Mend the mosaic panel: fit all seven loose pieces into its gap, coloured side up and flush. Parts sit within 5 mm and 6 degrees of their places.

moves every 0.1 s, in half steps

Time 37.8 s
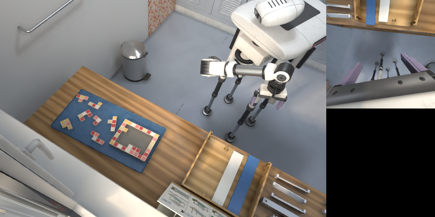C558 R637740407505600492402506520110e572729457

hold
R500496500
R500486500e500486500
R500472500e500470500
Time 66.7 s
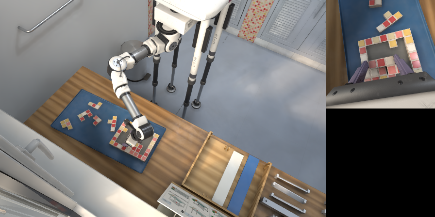C558 R467803387456587522544500590073e454732454

hold
hold
R497500499
R496500498499500503500
R496502498
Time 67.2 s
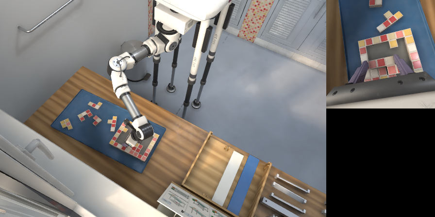C558 R467803387455587521544501590073e454732454

R499504498
R500506500
R501506502
R502508499
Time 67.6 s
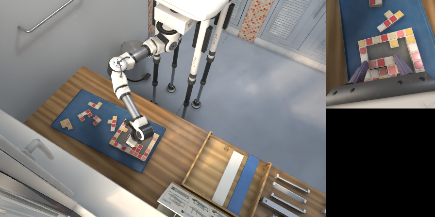C558 R467804387454586521544501590073e454732454

R502508496
R502506496
hold
hold
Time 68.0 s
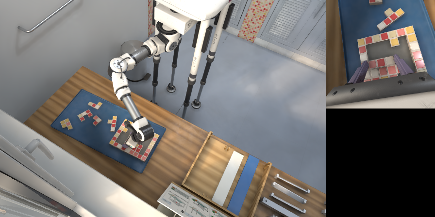C558 R467805387454586521544501590073e455733453

hold
R500500500500500500510
R500500500500500500509
hold
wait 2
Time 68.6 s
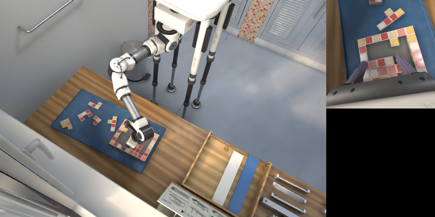C558 R467805387454586521544501590082e455733453

hold
R500492500
R500480500
R486470504500496500508
R460466511501486502500
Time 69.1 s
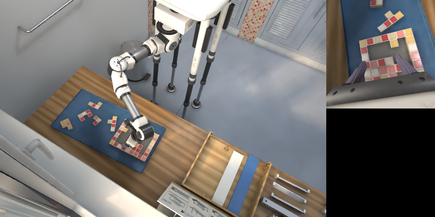C558 R466802387454586521543501590082e454731454

R425470520500476504500
R396482529501468506500
R377492533501462506500
R371496534501458506500
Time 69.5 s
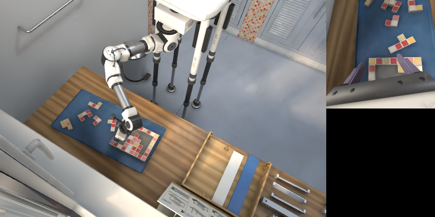C558 R446797392448584511522501597090e445725467

R371496534501458506500
R371500534501458506500
R371502534500458507500
R371502534499458505500
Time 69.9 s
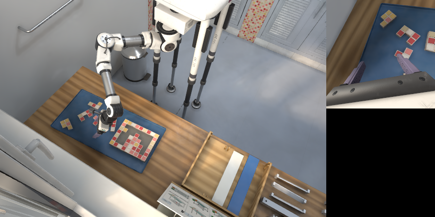C558 R419797399443582495492500600090e435721487

R371502534499460505500
R369504535497460507500
R375508534497460507500
R383512531497462507500e489514570
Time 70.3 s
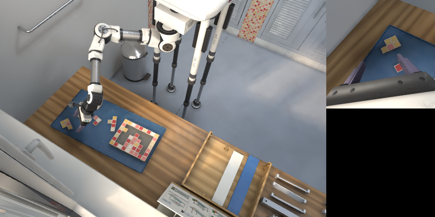C558 R392798407444579477463500593090e431723506

R407522524499470505500e493516546
R441534515498480504500
R474534507498490501500
R492518502
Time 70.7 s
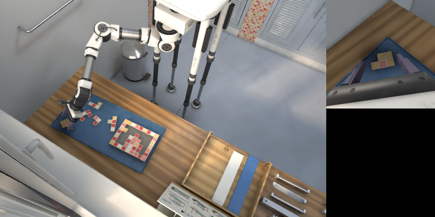C558 R378804410446578468448500586090e429727512

hold
hold
hold
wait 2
R501500497
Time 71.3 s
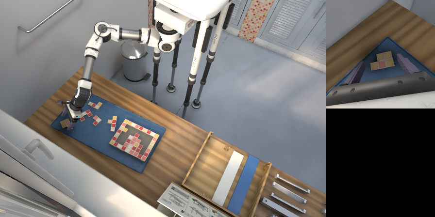C558 R378804411446578468448500586090e429728513

hold
hold
hold
R500508500
R500518500
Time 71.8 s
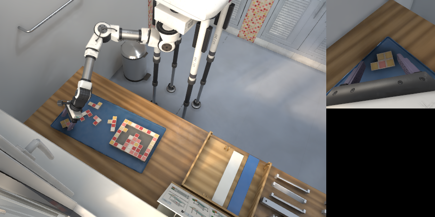C558 R378805410446578468449500586090e429728512

R500522500
R500518500
R500510500
R500504500500498500476
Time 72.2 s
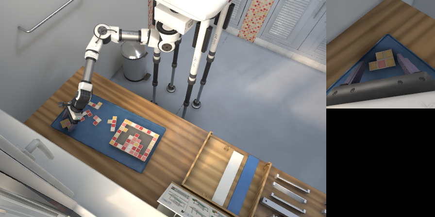C558 R378809410446578467448500586090e429730512

R500502500
hold
hold
hold
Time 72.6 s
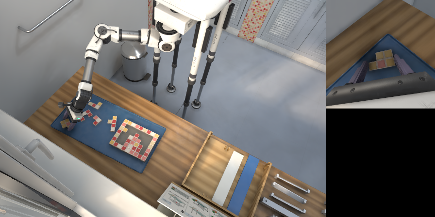C558 R378809410447578467448500585073e429730512

hold
R500498500
R500486500500500500504
R504472500
R517458497500488500500
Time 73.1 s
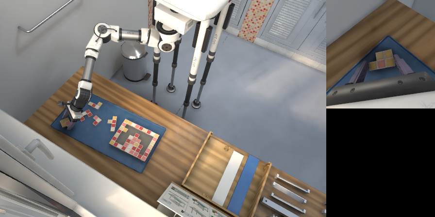C558 R379805410447578467447500585073e429729512

R533452492500474500500
R557462486500456500500
R579476480498440501500e505476539
R591488477498432501500e505482535
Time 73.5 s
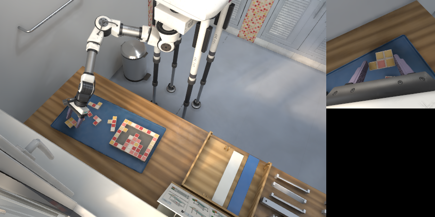C558 R392798407461578450421500562073e430723519

R594490478500428500500
R596494477499428498500
R594496478499428498500
R596498477499426498500
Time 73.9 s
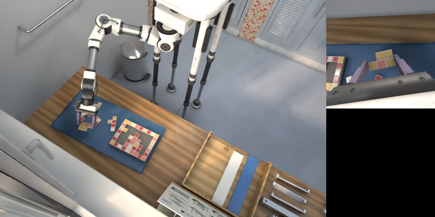C558 R411797402491578438401500515073e430724524

R596498477498426501500
R596500477498428501500
R593500476500428500500
R593500476499428498500
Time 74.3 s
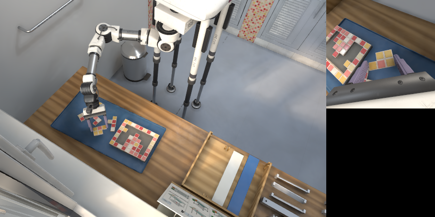C558 R431797397523578442407500463073e428738522

R596502477499428498500
R594504478498428501500
R592506479498430501500
R582510480500438500500
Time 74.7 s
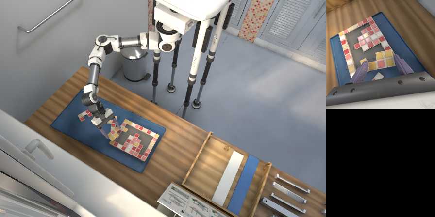C558 R451798393549578460437500422073e429747509

R567514483500448500500
R543520490500466500500
R523524495500482500500
R509516499500492500500
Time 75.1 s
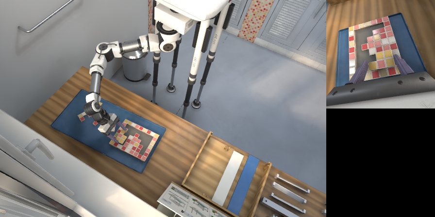C558 R459803391557578472456500410073e430751498

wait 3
R500500500
hold
R500502500501500502500
R499504498
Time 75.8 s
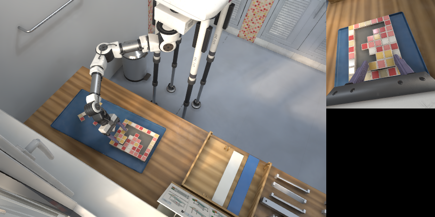C558 R459803391556578473456500410073e431751497

R499504498
R500506500
R500506500
R500508500
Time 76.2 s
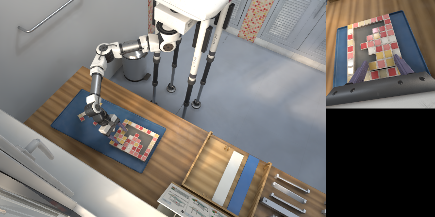C558 R459804391556578473456500410073e431752497

R500508500
hold
hold
R498500501
hold
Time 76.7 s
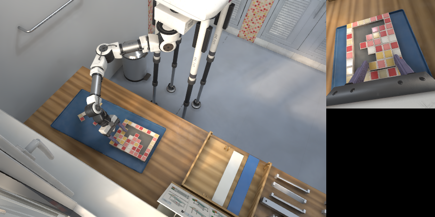C558 R459805391556578473456500410073e431752497

hold
hold
R502500499500500500510
R502500499500500500509
R500500500
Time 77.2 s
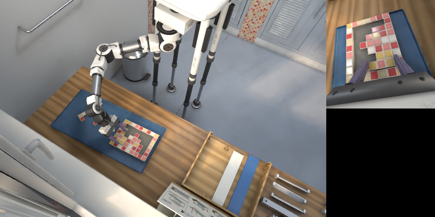C558 R459805391556578473456500410073e431753497

hold
hold
hold
R500498500
R500488500
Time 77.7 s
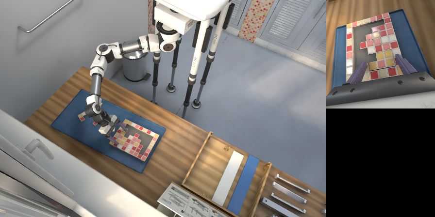C558 R459805391556578473456500410082e431752497

R497474502500502500508
R480468513500506500500
R457468526501510502500
R431478544501514502500
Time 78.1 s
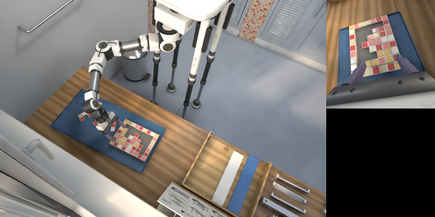C558 R455799393554579471452500412090e430749501

R412486556501520502500
R400494563500522500500
R398498563501524502500
R396500564501524502500
